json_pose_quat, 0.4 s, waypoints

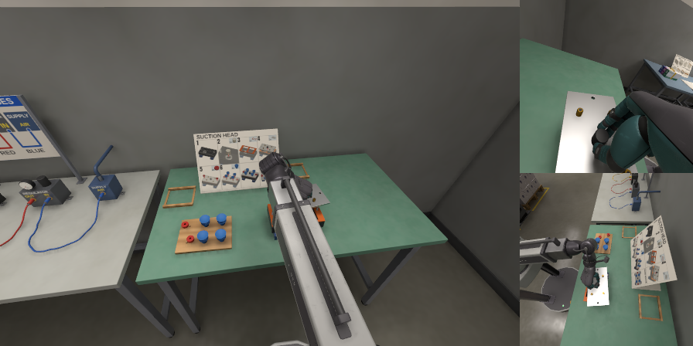R 619 -59 1001, 25 -10 -96, -33 -94 1, 15, tips 15 29 122, 24 60 122, 7 58 123, -8 28 64, -17 31 57. Base. Camera 40 163 1612, 77 -7 -63, -9 -100 0
{"arm": {"position": [0.619, -0.059, 1.001], "rotation": [0.026, 0.977, -0.167, 0.133], "gripper": 0.015, "thumb": [0.015, 0.029, 0.122], "index": [0.024, 0.060, 0.122], "middle": [0.007, 0.058, 0.123], "ring": [-0.008, 0.028, 0.064], "little": [-0.017, 0.031, 0.057]}, "base": [0.000, 0.000, 0.000]}

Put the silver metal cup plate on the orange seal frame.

{"arm": {"position": [0.595, -0.042, 0.998], "rotation": [0.034, 0.961, -0.245, 0.125], "gripper": 0.000, "thumb": [0.019, 0.053, 0.113], "index": [0.022, 0.049, 0.119], "middle": [0.006, 0.046, 0.118], "ring": [-0.008, 0.028, 0.063], "little": [-0.016, 0.031, 0.058]}}
